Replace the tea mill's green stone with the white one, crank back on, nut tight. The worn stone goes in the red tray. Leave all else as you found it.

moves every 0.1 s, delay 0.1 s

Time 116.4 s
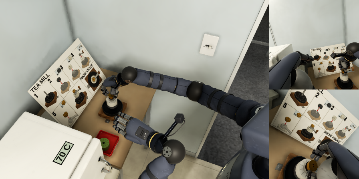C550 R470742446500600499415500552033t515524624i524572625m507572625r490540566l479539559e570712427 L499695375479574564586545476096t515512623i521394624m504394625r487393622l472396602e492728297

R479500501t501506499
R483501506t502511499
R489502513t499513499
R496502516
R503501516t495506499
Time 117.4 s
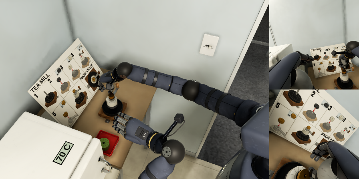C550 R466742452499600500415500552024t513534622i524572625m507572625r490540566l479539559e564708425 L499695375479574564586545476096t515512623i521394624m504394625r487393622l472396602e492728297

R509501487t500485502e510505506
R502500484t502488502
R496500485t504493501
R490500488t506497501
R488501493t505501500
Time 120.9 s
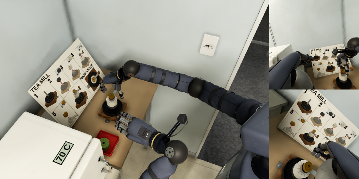C550 R472734445498600500410498543081t523488622i524583625m507583625r490540566l479539559e571709429 L502693374479573565585546475096t515512623i521394624m504394625r487393622l472396602e492728298

R492510504499508498500t494517502
Rt497508500
R503497500t499503500
R506494498 L507497498
R504500500t500506500i500492500m500492500
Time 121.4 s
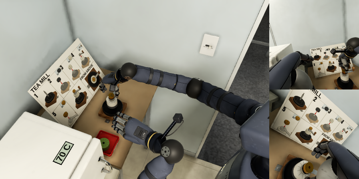C550 R471736445500600500415500552059t515510625i524583625m507583625r490540566l479539559e569708428 L499695375479574564586545476096t515512623i521394624m504394625r487393622l472396602e492728296

R500508502t500511500i500489500m500489500
R499511502t500501500i500499500m499500500 L498501502
R500510500t500506499i500498499m499498499
R501508499t500502500i500497500m500497500
R500509499t500504500i500495500m500495500
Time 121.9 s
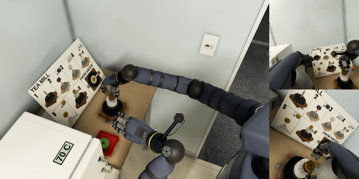C550 R471740446500600500415500552045t515517624i524577625m506577625r490540566l479539559e570710428 L499695375479574564586545476096t515512623i521394624m504394625r487393622l472396602e492728297

R499508499t500501500i500500501m500500501
Rt501509498i499497499m500497499r500500499l500501499
R500500500500489500500t500502500i500499500m500499500r500500501l500501500
R501499500500469500500t500505499i500496499m500496499r500501500
R501499501500466501500t499497501i500501501m500501501r500500501
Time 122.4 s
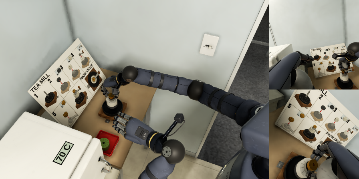C550 R471742445500600500409500541034t515523624i524572625m506572625r490540566l478539559e571711428 L499695375479574564586545476096t515512623i521394624m504394625r487393622l472396602e492728297

R500499501500481501500i500501500
hold
Rt500499500
hold
hold
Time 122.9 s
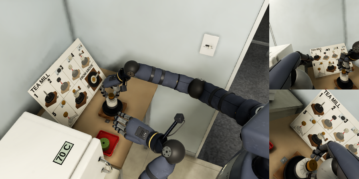C550 R471742445500600500401500517037t515521624i524573625m506573626r490540566l478540559e572710429 L499695375479574564586545476096t515512623i521394624m504394625r487393622l472396602e492728297

Rt500504500i500497500m500495499
Rt500512500i500489500m500488499
Ri500489500
Rt500503500i500499500m500498500
Rt502515495i499497498m500495497r500501498l501500499
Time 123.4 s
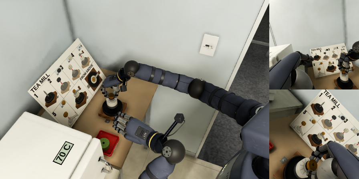C550 R471742445500600500402500517023t515527625i524565626m506565626r490540566l478540559e572710429 L499695375479574564586545476096t515512623i521394624m504394625r487393622l472396602e492728297

Rt503527489i498490496m499488494r500500497l501500497
R500500500500502500500t504533486i498486495m499485493
R500499500500513500500t503530487r500500497
R500499501500526500500t503532487i498484495m500482493r500500497l500500498
R500499501500532500500i498485495l500500498
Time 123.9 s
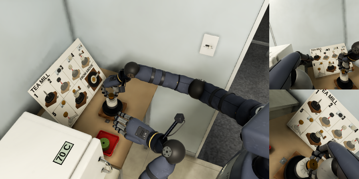C550 R471742445500600499404500530020t514530624i524565624m506566625r490540562l479540556e572711429 L499695375479574564586545476096t515512623i521394624m504394625r487393622l472396602e492728297

R500499501500534500500r500500497l500500498
R500500501500534500500t508532487i497487496m498481492l500501498e487498492
R501500502500534500500t510532486m497480491r500500497l500501498
R501499502500534499500
R501499502500534499500t512532486r499501498l500501498
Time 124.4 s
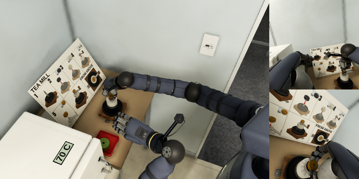C550 R471742445499600499439500579019t510530623i524563625m505565625r491540558l479541553e567711425 L499695375479574564586545476096t515512623i521394624m504394625r487393622l472396602e492728297

R501499502500534499500i497487495m501483492
R502499502500534499500
R502499502500534499500t514532486r500501499
R502499501500532499500
R502499500500520500500
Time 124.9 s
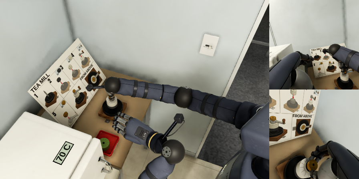C550 R471742445500600499495501600018t509530623i525563624m506563624r490541557l478542551e554707415 L499695375479574564586545476096t515512623i521394624m504394625r487393622l472396602e492728297

R500499500500508500500t516533485i497486495r500502499
L500500500
hold
R500500500500500500500
Rt517533485i496485494
